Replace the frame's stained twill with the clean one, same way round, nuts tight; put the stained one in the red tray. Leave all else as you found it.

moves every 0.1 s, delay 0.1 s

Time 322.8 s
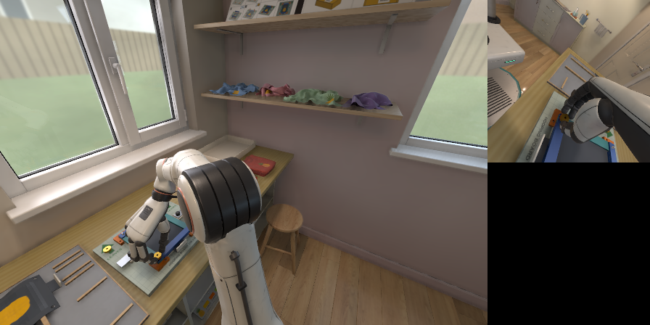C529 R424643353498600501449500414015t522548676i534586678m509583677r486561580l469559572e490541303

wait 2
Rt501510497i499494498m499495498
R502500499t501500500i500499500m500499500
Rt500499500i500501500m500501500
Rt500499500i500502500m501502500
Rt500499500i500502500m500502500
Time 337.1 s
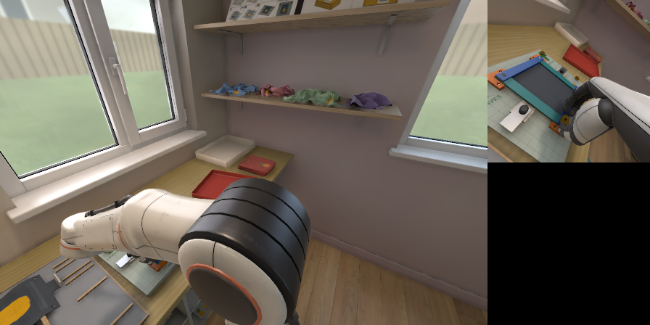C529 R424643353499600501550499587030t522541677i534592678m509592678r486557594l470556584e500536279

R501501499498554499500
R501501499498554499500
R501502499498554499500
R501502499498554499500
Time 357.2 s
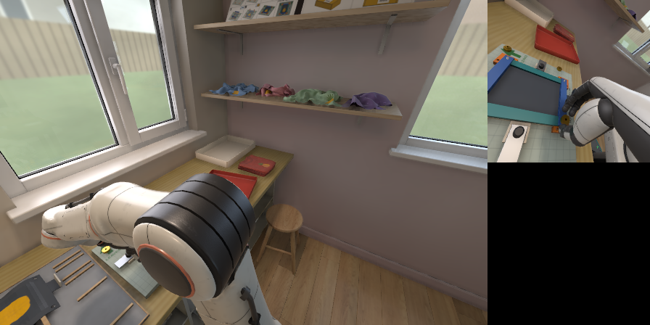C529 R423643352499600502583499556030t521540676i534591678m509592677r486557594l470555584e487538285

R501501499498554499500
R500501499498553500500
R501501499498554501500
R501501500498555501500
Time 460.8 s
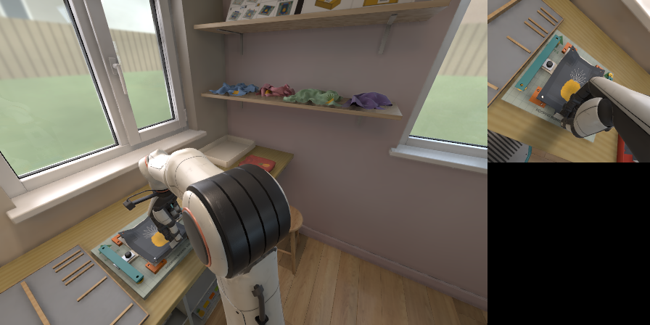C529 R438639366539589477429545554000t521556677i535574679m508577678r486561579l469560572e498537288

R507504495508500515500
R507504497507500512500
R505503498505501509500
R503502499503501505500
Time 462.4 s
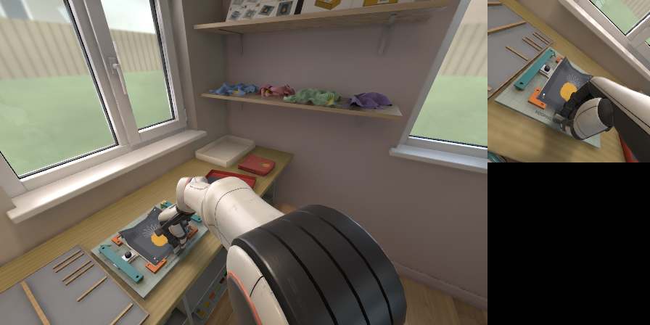C529 R440645365508600495420509559009t521551677i534580679m509582677r486561580l469559573e510535270

R500498500i500508500m500507500r500499506l501499504
R500494500m500502500
R501489500r500500503l500500502
R501483500
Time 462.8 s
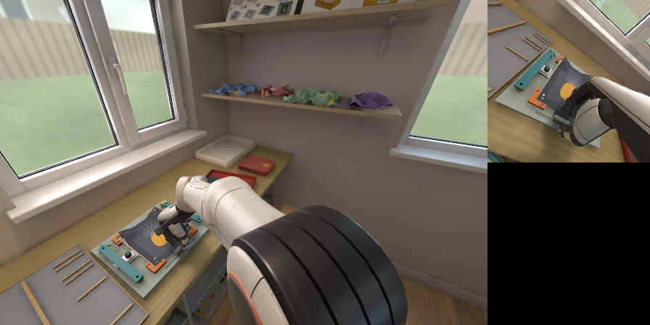C529 R440644365508600495420509559032t521540677i534593678m509593678r486558588l469556579e511535270

R500481500r500500503l500500502
R500487500r500500503l501500502
Rl501500502
Rr500499502l501500502
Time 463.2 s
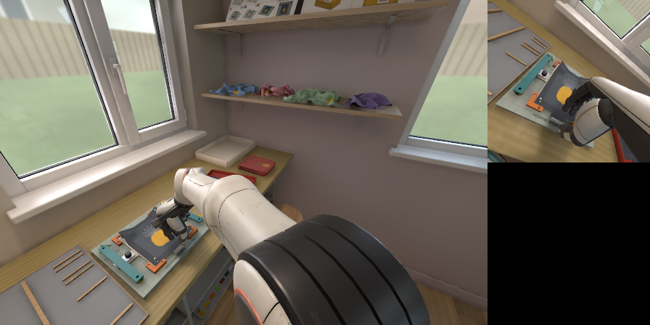C529 R440637365508600495420509559032t521540677i534593678m509593678r486558592l469556582e512536267

R500499500l500499502
R499497500500499500500
R494490501499496499500
R485483503498492498500
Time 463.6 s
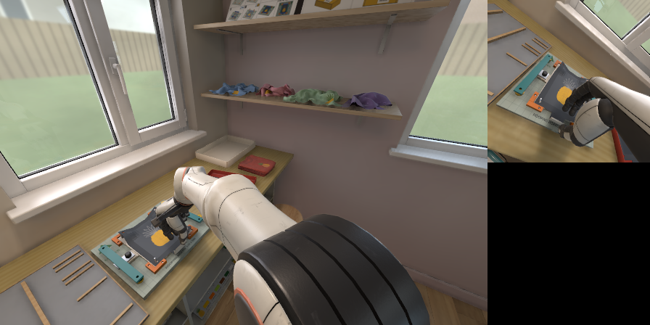C529 R439635365509599495419510557032t521540677i534593678m509593678r486557594l469555585e511536268

R469487505498489496500
R454495508497487495500
R448500509497487496500
R448501509498487497500
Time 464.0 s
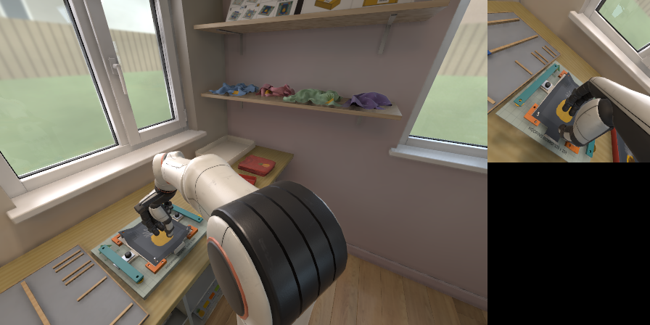C529 R422632368517598493411518541032t521540677i534593678m509593678r486557594l469555585e502536283

R447500508498487496500
R447500508498487496500
R448501508499488497500
R448501508499488497500
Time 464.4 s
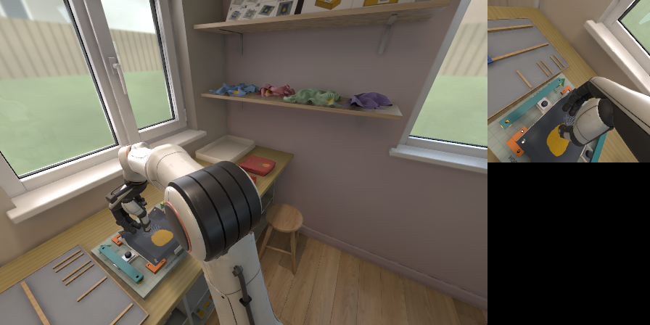C529 R399632372526597495406526522032t521540677i534593678m509593678r486557594l469555585e485542300

R449500508499487497500
R449501508499487497500
R454504506500487496500
R462509505500488496500
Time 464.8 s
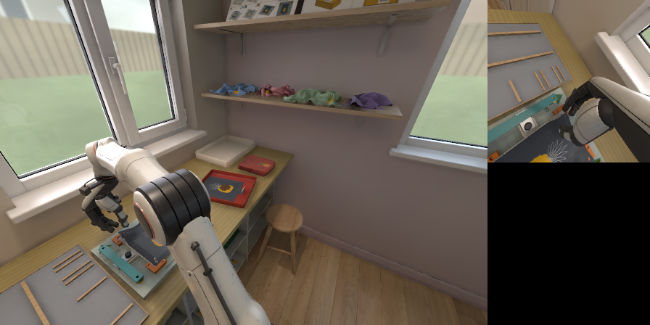C529 R378633375533594499406533502032t521540677i534593678m509593678r486557594l469555585e466555313

R478516503500491498500
R494519501500494499500
R502512500501497500500
hold
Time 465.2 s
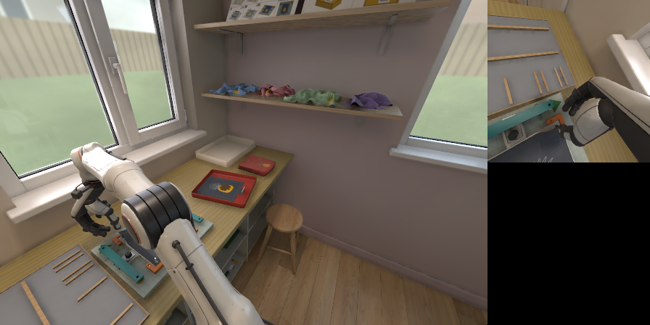C529 R372640376537593503407537493032t521540677i534593678m509593678r486557594l469555585e459562316

R501498500500500501500
hold
hold
hold
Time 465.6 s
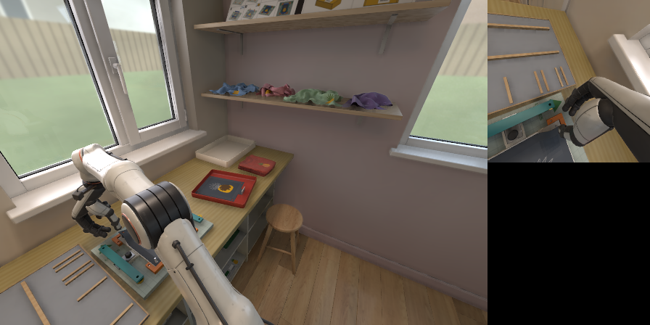C529 R372639376536593503407536493032t521540677i534593678m509593678r486557594l469555585e459562317

hold
hold
R502499500
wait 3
R502505500
R503510500
R503511500
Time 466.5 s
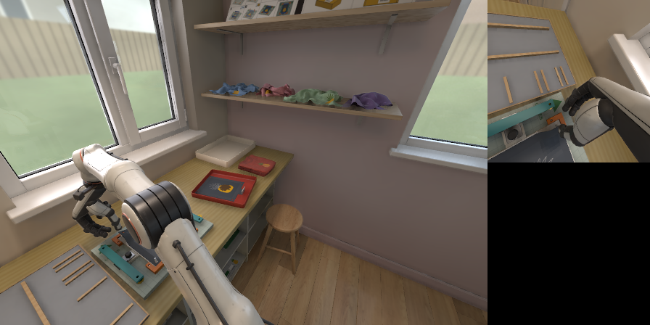C529 R372640376536593503407536493032t521540677i534593678m509593678r486557594l469555585e459562317

R501507500
R501504500
hold
hold
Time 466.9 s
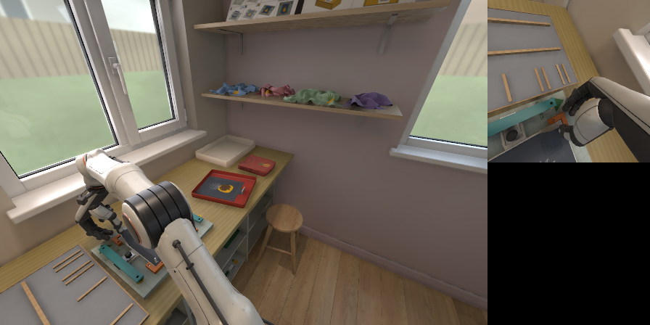C529 R373644376536593503407536493032t521540677i534593678m509593678r486557594l469555585e459562317

hold
R500500499
R499501497
R499501496
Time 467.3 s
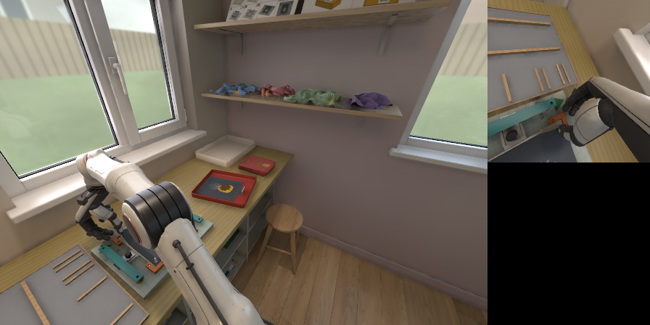C529 R372644376536593503407536493033t521540677i534593678m509593678r486557594l469555585e459562317

R499500497
R499500497t501502500
R498501496
R498498496t502503500
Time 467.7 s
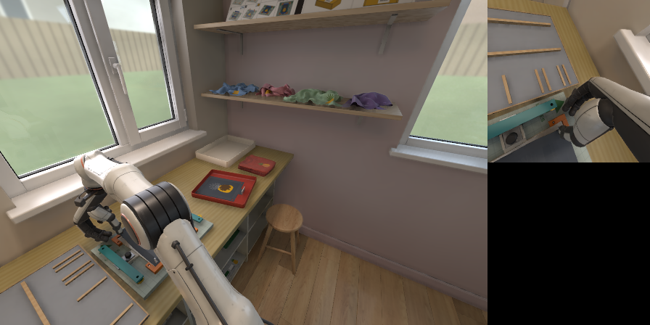C529 R371645375536593503407537493034t520538677i534593678m509593678r486557594l469555585e458562316

R499495497t503504499
R502488501t503504499
R505482504t501501500
R504486504t500499500
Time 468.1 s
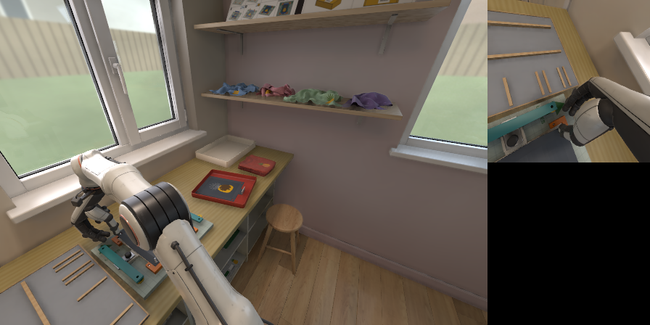C529 R371643374536593503407536493031t522541676i534593678m509593678r486557594l469555585e459562316

Rt499499500
Rt499499500
hold
R502496499i500499500
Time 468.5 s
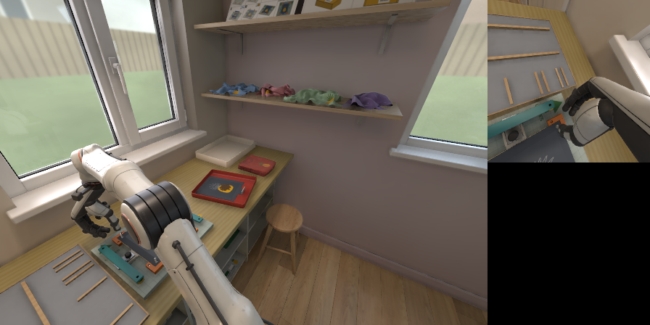C529 R372639375536593503407536493032t522540676i534593678m509593678r486557594l469555585e459562316

R503485500500504501500
R505475502500510502500
R512480506500514503500
R520491509500517503500
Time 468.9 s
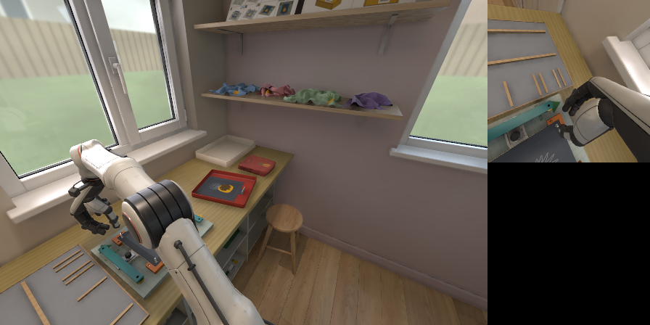C529 R372634375535594500406535499032t521540677i534592678m509593678r486557594l469555585e461560315

R523498511500519503500
R524499511501519503500
R524499510502518503500
R524499510502518503500
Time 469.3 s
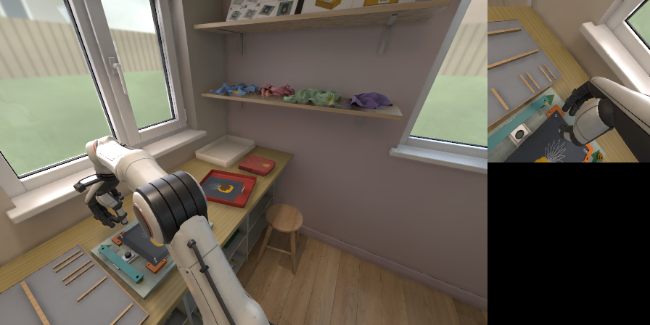C529 R382632380529595491409530529032t521540677i534592678m509593678r486557594l469555585e472551310

R524499510502519503500
R524500511502519502500
R524499510502518502500
R524500509502518502500
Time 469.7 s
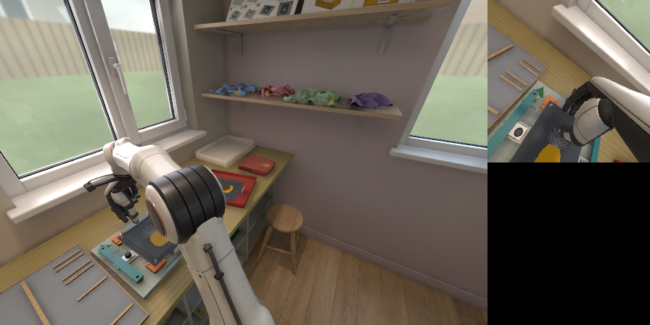C529 R392632385521597485420525555032t521540677i534592678m509593678r486557594l469555585e479545306

R524499509503518502500
R523499510503518501500
R523499510503518501500
R524500510503518501500
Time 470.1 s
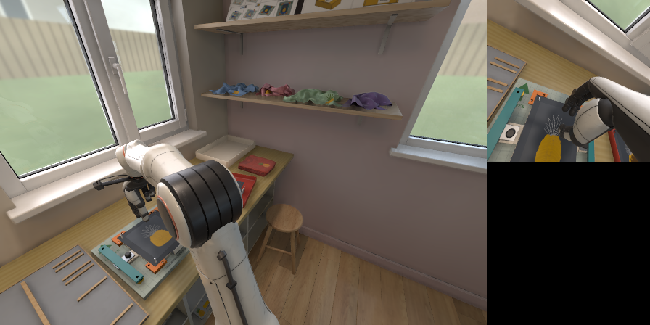C529 R400633388514598484435521573032t521540677i534592678m509593678r486557594l469555585e484543302

R524500509503518501500
R523500508503519501500
R523500508504519500500
R523500509504518500500
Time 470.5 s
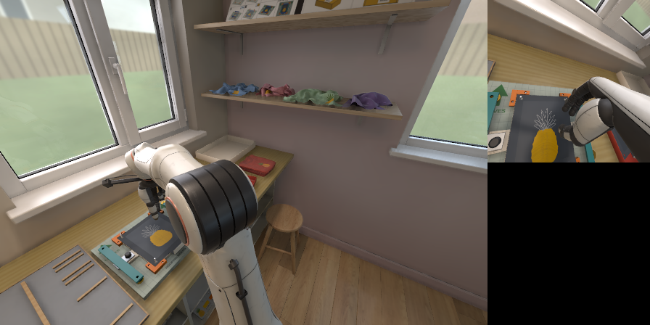C529 R411633393505599485462516591032t521540677i534592678m509593678r486557594l469555585e490540297

R523499509503518500500
R524500509503519499500
R523500509504519499500
R522500508504518499500
